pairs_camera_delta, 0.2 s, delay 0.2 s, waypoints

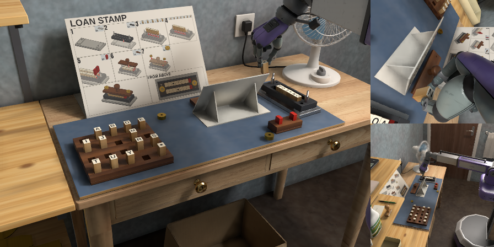R 239 -185 1162, 5 68 73, -94 27 -19, 0, tips 15 34 122, 16 62 122, 7 33 70, -8 28 64, -17 30 56. Base. Camera 566, 1 -87 -50

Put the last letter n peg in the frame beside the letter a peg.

position x=+49 y=+28 z=+60 rotation rx=-0.6 ry=-8.5 rz=-6.6 grip=+1 thumb thumb_x=+2 thumb_y=+13 thumb_z=-5 index index_x=+2 index_y=-13 index_z=-3 middle middle_x=+0 middle_y=+0 middle_z=+0 ring ring_x=+0 ring_y=+0 ring_z=-1 little little_x=+1 little_y=+0 little_z=+0 | base forward=+0 left=+0 turn_left=+0.0
